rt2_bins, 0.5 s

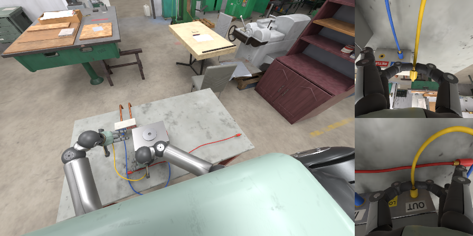R 371 106 20, 18 13 -98, -7 99 12, 3, tips 0 -12 128, 23 89 140, 0 8 129, -23 79 144. L 541 279 104, 45 0 -89, -2 100 -1, 2, tips 0 11 128, 23 -89 140, 0 -9 129, -23 -84 143. Base. Camera 124 -19 777, 55 -16 -82, -28 -96 0

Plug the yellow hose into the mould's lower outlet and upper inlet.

0 129 128 129 128 128 128 209 128 105 139 128 135 123 128 159 144 128 144 118 128 128 129 128 128 128 255 128 128 128 128 128 128 128 128 128 128 128 128 128 128 128
